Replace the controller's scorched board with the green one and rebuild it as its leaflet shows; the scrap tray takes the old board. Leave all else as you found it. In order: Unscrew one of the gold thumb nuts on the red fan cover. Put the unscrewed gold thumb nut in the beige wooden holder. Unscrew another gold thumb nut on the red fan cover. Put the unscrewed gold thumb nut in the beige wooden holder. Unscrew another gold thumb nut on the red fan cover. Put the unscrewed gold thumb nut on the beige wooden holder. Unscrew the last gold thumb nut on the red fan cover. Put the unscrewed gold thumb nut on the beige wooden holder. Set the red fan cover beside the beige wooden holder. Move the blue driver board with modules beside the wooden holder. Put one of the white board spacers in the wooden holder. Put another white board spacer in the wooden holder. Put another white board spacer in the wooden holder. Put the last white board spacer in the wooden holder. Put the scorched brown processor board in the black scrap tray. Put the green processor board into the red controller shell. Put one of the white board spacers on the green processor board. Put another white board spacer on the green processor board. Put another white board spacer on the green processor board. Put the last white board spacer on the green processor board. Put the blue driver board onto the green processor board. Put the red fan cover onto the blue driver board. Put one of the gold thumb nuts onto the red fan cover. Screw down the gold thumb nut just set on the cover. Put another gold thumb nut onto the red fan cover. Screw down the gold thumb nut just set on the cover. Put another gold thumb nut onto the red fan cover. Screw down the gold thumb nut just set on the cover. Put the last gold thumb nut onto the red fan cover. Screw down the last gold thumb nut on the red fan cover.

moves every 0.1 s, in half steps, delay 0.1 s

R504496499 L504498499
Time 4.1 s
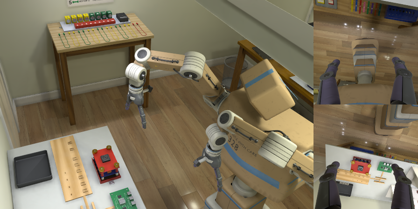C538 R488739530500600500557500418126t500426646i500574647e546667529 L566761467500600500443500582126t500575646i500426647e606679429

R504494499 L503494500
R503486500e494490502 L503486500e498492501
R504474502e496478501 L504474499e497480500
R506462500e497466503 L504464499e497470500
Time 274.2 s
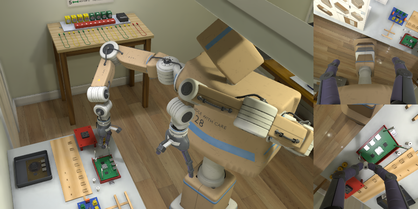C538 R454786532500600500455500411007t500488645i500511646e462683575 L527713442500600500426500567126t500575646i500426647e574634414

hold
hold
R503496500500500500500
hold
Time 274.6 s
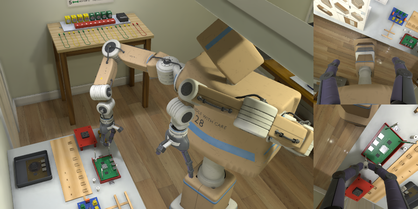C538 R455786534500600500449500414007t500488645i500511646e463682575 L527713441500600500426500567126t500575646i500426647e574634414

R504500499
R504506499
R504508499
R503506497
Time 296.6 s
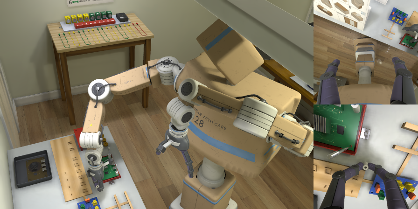C538 R447806484500600500560500420007t500488646i500511646e452696525 L527713441500600500426500567126t500575646i500426647e574634414

R504414507
R505416514502502499500
R512442538502514499500e492466534
R516468555502528499500
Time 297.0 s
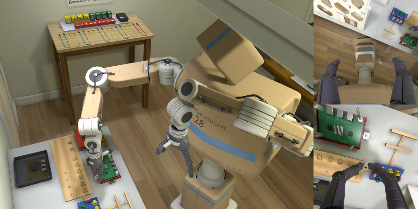C538 R448788487500600499559500419007t500488646i500511646e450687533 L527713441500600500426500567126t500575646i500426647e574634414

R516486561502530499500
R516496555502524499500
R511500530500514500500
R506498510
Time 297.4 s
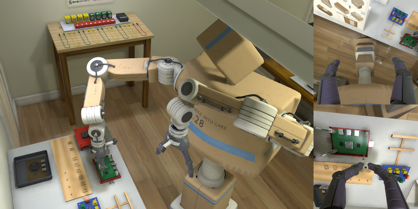C538 R451786499500600500542500409007t500488646i500511646e450686543 L527713442500600500426500567126t500575646i500426647e574634414

hold
hold
R503498500
R503502500502500499500
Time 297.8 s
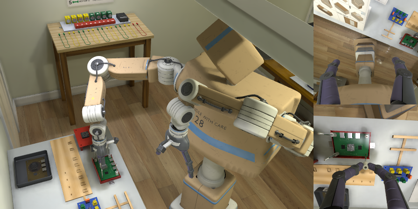C538 R451786499500600500541500409007t500488646i500511646e451686543 L527713441500600500426500567126t500575646i500426647e574634414

R503506500
R502506499
R503506497
R504506499
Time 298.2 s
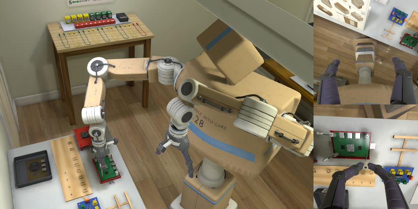C538 R451788499501600501541500409007t500488646i500511646e450687542 L527713441500600500426500567126t500575646i500426647e574634414

R504506502
R503506500
R503508500
R503508500
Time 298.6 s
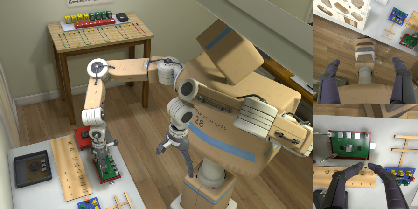C538 R451790499501600500541500409007t500488646i500511646e451688541 L527713441500600500426500567126t500575646i500426647e574634414

R503506500
R503506500
R503506500
R503506500
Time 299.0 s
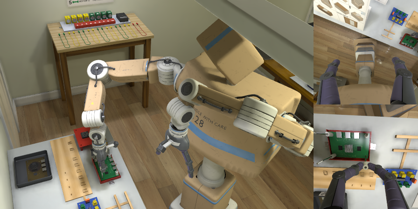C538 R451793499501600501541500409007t500488646i500511646e451690541 L527713441500600500426500567126t500575646i500426647e574634414

R503506500
hold
R503498500
hold
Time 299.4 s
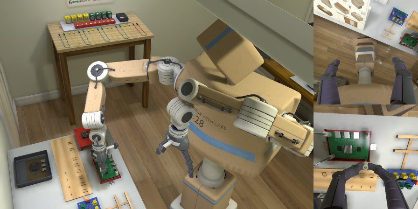C538 R451794499501600501541500409007t500487646i500511646e451690540 L527713441500600500426500567126t500575646i500426647e574634414

hold
R503508500
R503520500
R503526500
R503526500
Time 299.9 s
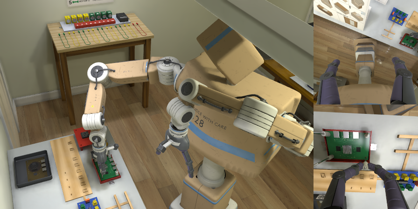C538 R451798499501600501541500409007t500487646i500511646e451693539 L527713441500600500426500567126t500575646i500426647e574634414

R503524500
R503522500
R503522500
R503522500
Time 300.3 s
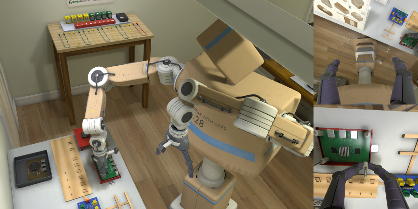C538 R451804499501600501541500409007t500487646i500511646e452696537 L527713441500600500426500567126t500575646i500426647e574634414

R503518500
R503514500
R503506500
hold
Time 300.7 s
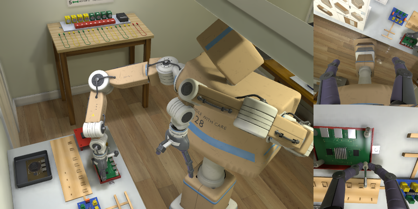C538 R451808499501600501541500409007t500487646i500511646e452698536 L527713441500600500426500567126t500575646i500426647e574634414

hold
Rt500506498i500492497
Rt500501500i500499500
Rt500498500i500502500
Rt500496500i500504500
Rt500492500i500508500
Rt500493500i500508500
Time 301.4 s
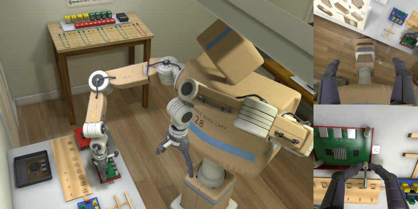C538 R451808499501600500541500409013t500484646i500514646e452698536 L527713441500600500426500567126t500575646i500426647e574634414

Rt500496500i500505500
hold
R503486500t500501500
R503466500
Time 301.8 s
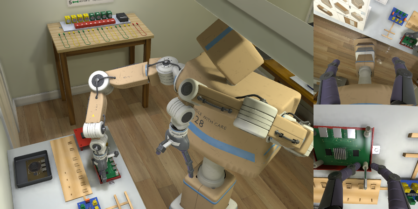C538 R451808499501600501541500409024t500479646i500520647e452698536 L527713441500600500426500567126t500575646i500426647e574634414

R503448500e492468509
R503436500
R502428499
R503424497
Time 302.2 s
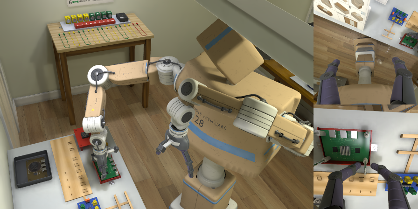C538 R451796499500600500541500409023t500480646i500520647e451690540 L527713441500600500426500567126t500575646i500426647e574634414

R501436483
R498458464
R495478440
R492492419
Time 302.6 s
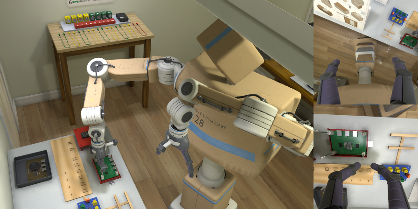C538 R450785493500600500541500409023t500480646i500520647e450686536 L527713441500600500426500567126t500575646i500426647e574634414

R489496403
R491496402
R492496403e521502399
R491496404500498503500
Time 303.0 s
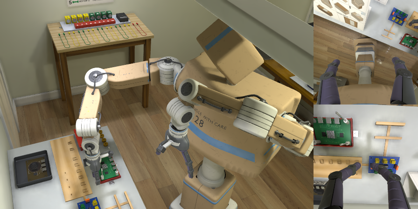C538 R447785472501600501541500409023t500480646i500520647e453688515 L527713441500600500426500567126t500575646i500426647e574634414

R490496413
R495496430
R499496453
R501496480
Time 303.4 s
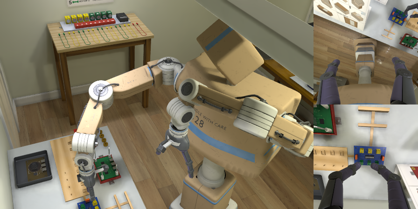C538 R445785455501600501542501409023t500480646i500520647e460689498 L527713441500600500426500567126t500575646i500426647e574634414

hold
hold
hold
R503512500t500490500i500510500
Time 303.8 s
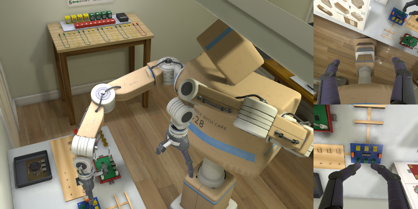C538 R445785453500600501542501409023t500480646i500520647e460689498 L527713442500600500426500567126t500575646i500426647e574634414

R503528500497500500500
R504540502
R503548503498502501500
R504552502
